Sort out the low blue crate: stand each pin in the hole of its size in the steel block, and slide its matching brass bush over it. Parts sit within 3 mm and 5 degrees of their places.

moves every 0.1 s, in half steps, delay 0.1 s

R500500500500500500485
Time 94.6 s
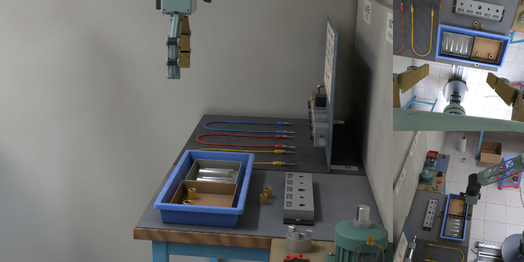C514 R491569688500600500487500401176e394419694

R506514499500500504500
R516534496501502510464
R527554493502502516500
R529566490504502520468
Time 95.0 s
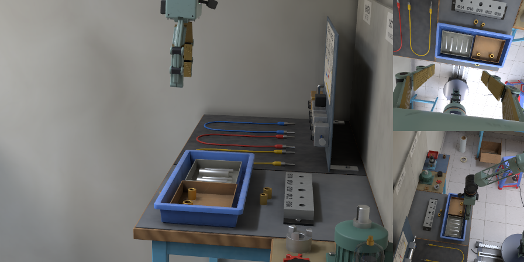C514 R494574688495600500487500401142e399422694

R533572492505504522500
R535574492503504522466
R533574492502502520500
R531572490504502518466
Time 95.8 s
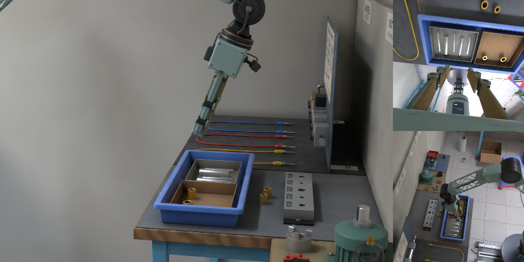C514 R508606684464593506482499402056e441456688

R533574490504504514500
R533572490503504512480
R528570495503502510500
R516562496503500508500
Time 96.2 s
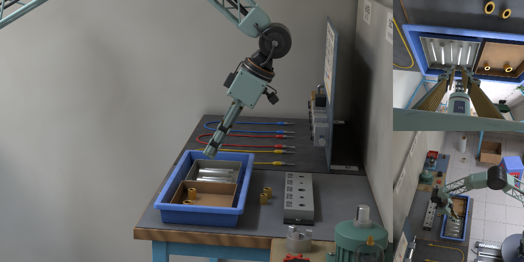C514 R516622682453588510480500402023e457478685

R508542497500500504500
R502518500
hold
R500498500
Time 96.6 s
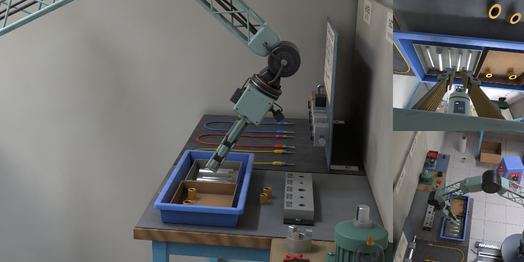C514 R517629682450586510480500402023e463489683

hold
hold
R502516500
R504528500500502500500
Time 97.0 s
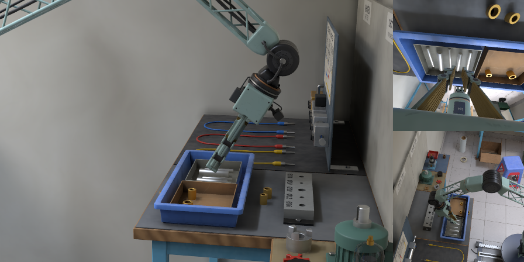C514 R518629682451587510480500402023e463488684

R504534501
R502528500
R502524500
R500522500
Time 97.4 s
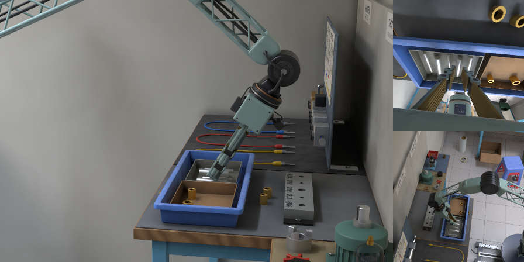C514 R518637682450586511479500402023e466494683

R500514500
hold
hold
R500498500500500498477
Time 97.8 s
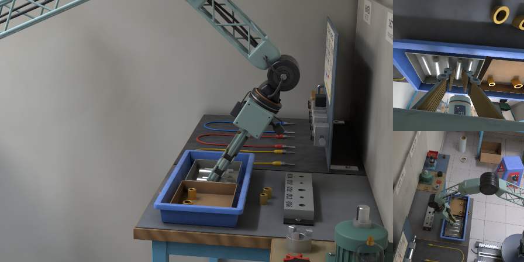C514 R518639682451586511479500402023e466495683

hold
hold
hold
hold
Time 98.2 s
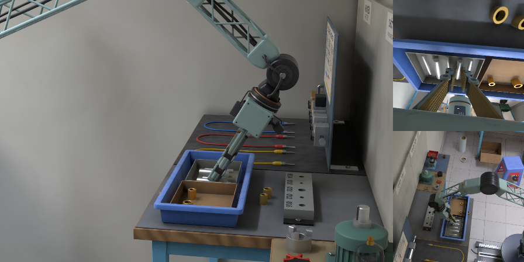C514 R518639682451587510479500402015e466494683

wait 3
R500470500500500498500
R502438500499500494500
R503420496498500482500
R509422491495500472500
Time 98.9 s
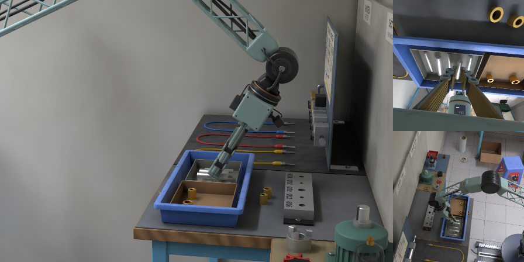C514 R518632682453588510479500402015e463488683

R514432484494500468500
R521448477494502467500
R526464469494502465500
R530472464493502463500
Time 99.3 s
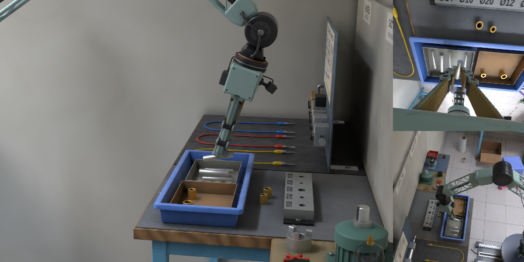C514 R521618679475597507478502402015e449466684

R531482460491502463500
R535490457491502463500
R539496457489502463500
R540498453489504463500
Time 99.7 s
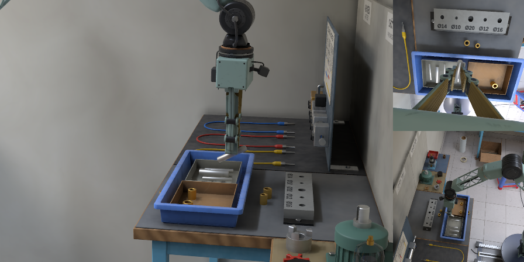C514 R530614669506600502478503403015e436451681

R540502453489504463500
R540504451489502463500
R542504450489502463500
R544504448487504463500
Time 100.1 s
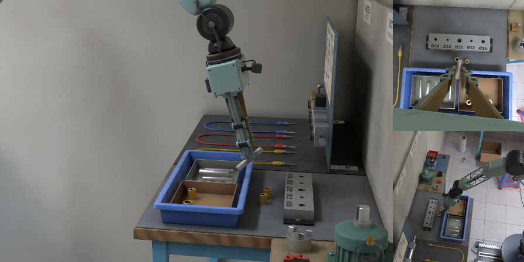C514 R538615660530595496477503403015e432448678

R544504448487502463500
R544504448487502463500
R543504444487502463500
R543506444487502463500
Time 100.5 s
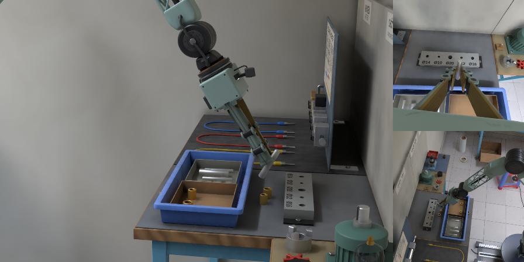C514 R548615649554583488476502403015e433450674

R542506446487504463500
R542506448487504463500
R542512448485504464500
R542518450486502466500
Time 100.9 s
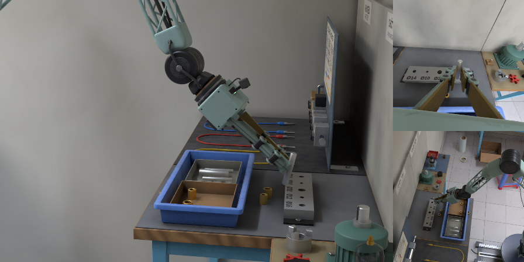C514 R557616638574565481474501403015e439458668

R528530466491502475500
R510540485
R502534498
R502518500
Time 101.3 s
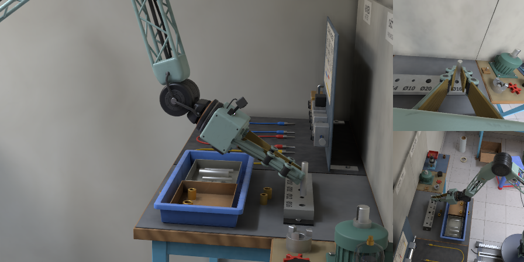C514 R563622631584549477473500404015e449472662

R500506500
R500502500
hold
hold
hold
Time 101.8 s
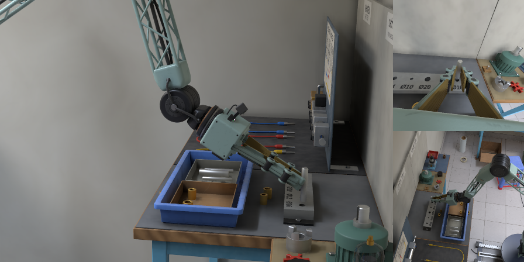C514 R564624631584550477473500404015e449473663

hold
R498500498
R498502498
hold
R500502500
R500504500
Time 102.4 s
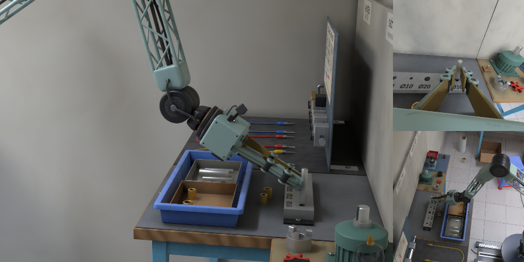C514 R563624630584550477473500404015e450473662

R500506500
R500508500
R498510500
R500512500
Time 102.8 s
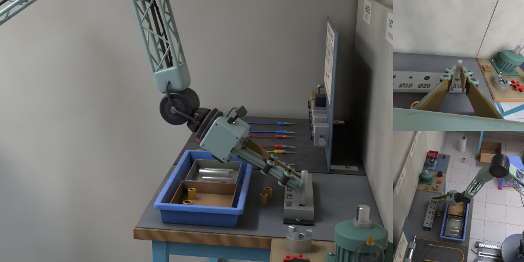C514 R563626630584550477473500404015e450474662

R500512500
R500510500
R500510500
R500510500
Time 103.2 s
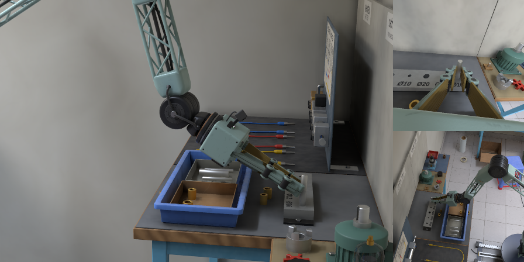C514 R563628630584550477473500404015e451476662

R500510500
R500510500
R500512500
R500512500
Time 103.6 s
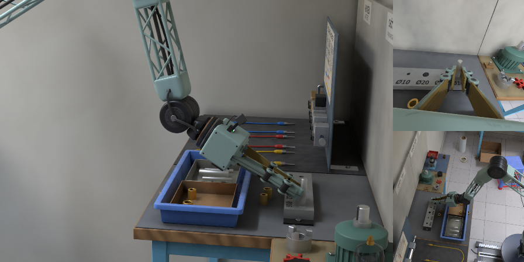C514 R563631630584550477473500404015e453478661

R500508500
hold
hold
R500500500500500500510
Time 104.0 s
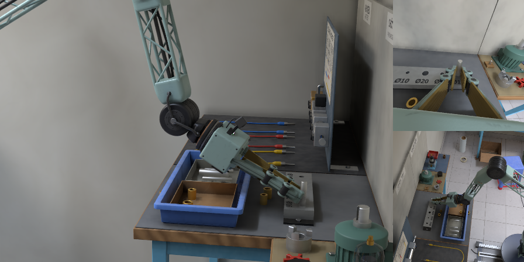C514 R563632630584550477473500404015e454479661

R500500500500500500508
hold
hold
R498502500
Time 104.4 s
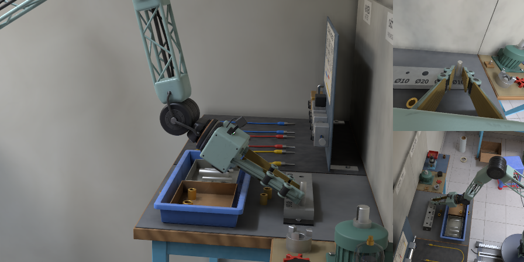C514 R564632630584550477473500404023e453479661

hold
hold
hold
hold
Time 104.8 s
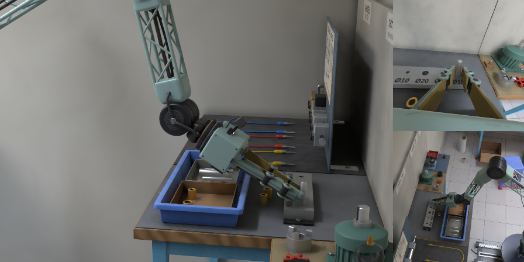C514 R563632630584550477473500404023e454479661

hold
hold
R488472503500500500504
R477450511
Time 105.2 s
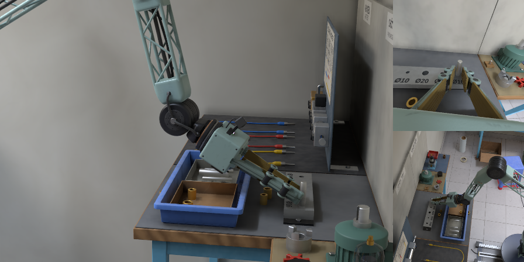C514 R563632631583550477473500404023e454479661

R469450530503498512500
R472474548509498527500
R469486558512498533500
R467494560515498536497
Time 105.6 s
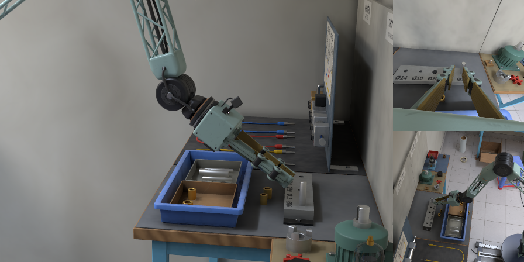C514 R556623638578560479474501403027e446467666

R469500560515498538500
R467498560515496536500
R467498562513496537500
R469498558513498539500
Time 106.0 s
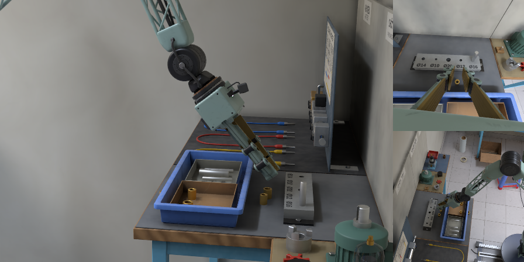C514 R549623651560579487475503403027e439456673

R467500562513498539500
R467500562513498537503
R470498564511496537500
R469498562511496539500
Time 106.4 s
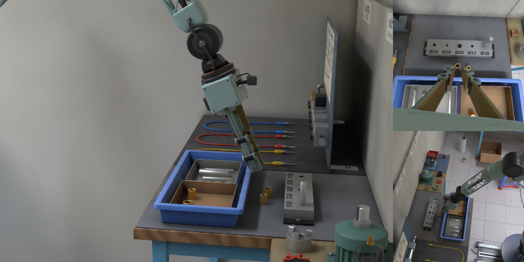C514 R540623666533594495476504403027e437452681

R469498558511496539500
R469500558513496537500
R469500556511496537500
R471502556511496537500
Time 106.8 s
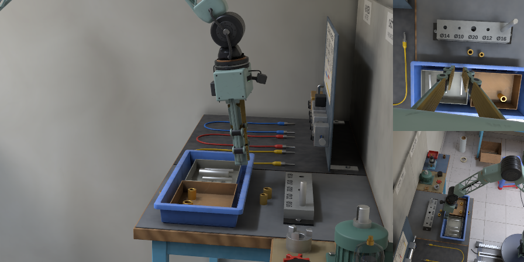C514 R533622676510599501477504403027e440455684

R471500556511496537500
R470500554509496539500
R472502554507496539500
R472504552507496537500
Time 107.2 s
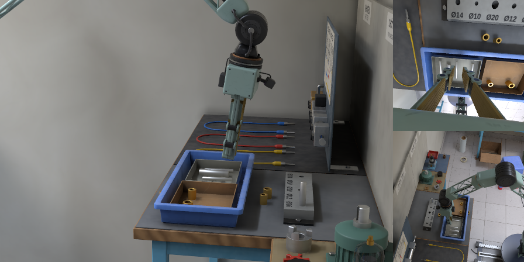C514 R526622688483598506479502402027e447464689

R472510550509496537500
R475518545507496537500
R484534530506498532500
R490544517505500524500
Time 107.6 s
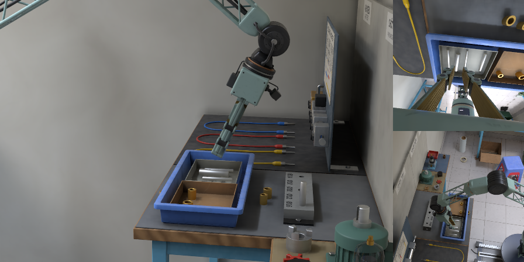C514 R521624698458590508481500402027e458478694

R495530505
R500512502
R500500500500500500500
hold
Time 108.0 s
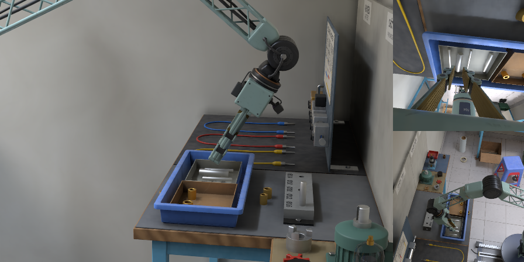C514 R520629700451587509481500402027e464489695

R500504500
R500514500
R500528500
R500534500500502500500
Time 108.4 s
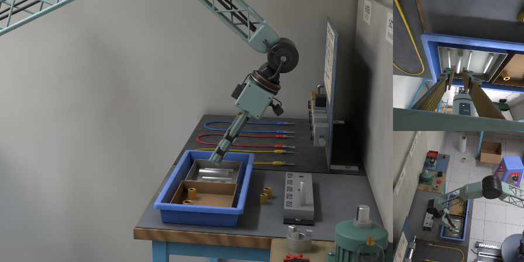C514 R520631700451587509481500402027e464490695

R500528498
R502524500
R500522500
R500514500
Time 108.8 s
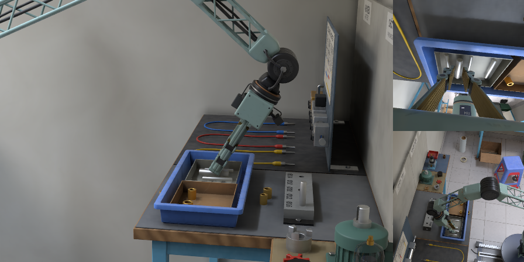C514 R520638700451587510480500402027e466494694

hold
hold
R500500500500500500473
R500500500
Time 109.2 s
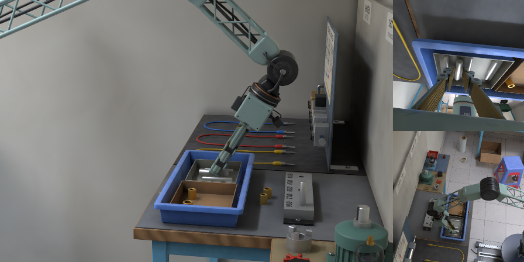C514 R520639699451587510480500402027e467495694

hold
hold
hold
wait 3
R500468500500500498500
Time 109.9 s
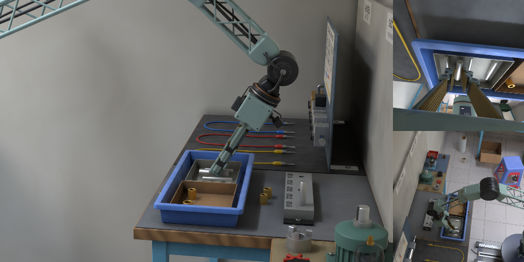C514 R520639699451587510480500402019e467495694

R500436500499500494500
R504420498498500482500
R509424493497498472500
R514432486496498468500
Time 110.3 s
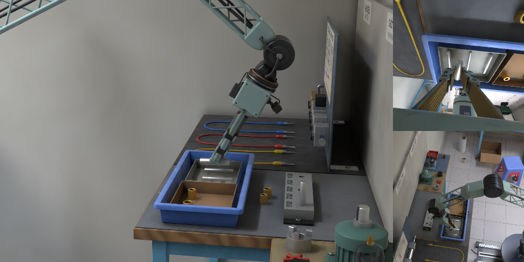C514 R520628699457590509480501402019e461483694

R522446479496500464500
R527464474496502464500
R531472472496502464500
R535482470494500465500
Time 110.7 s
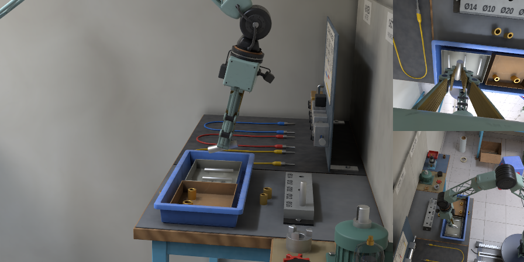C514 R525616695482598507481503402019e446462693

R538488467493500463500
R542494463493502463500
R541498461491502463500
R543502460491500463500
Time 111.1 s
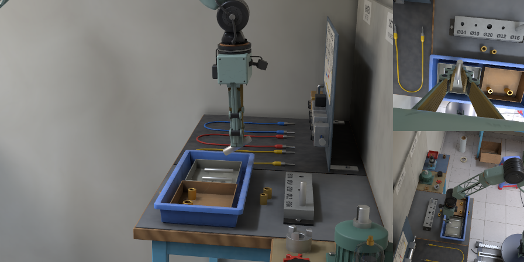C514 R533614688510599503482505402019e437451691

R543504460491500463500
R545504458491502463500
R547504458491502463500
R547504456489500463500
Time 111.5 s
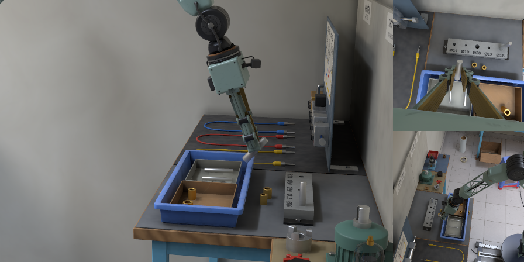C514 R543615679537593498483505402019e434448688

R547504456489500463500
R547504456491500463500
R546506450489502463500
R545506454489502463500
